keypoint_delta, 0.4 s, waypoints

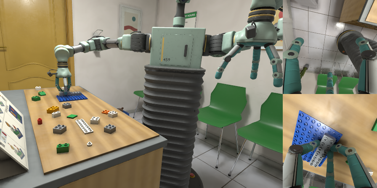R -471 256 1019, 3 100 -4, -54 5 84, 21, tips 0 -37 147, 8 5 144, -6 5 145. L 319 49 486, 0 100 0, -98 0 22, 142, tips 0 82 147, 71 -41 147, -71 -41 147. Base. Camera 298, 1 23 97, 100 -6 0

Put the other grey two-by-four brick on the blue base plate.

R500505499492500513508499488t500514496i499492497m502489496 L500500500500500499500500499 B500500500
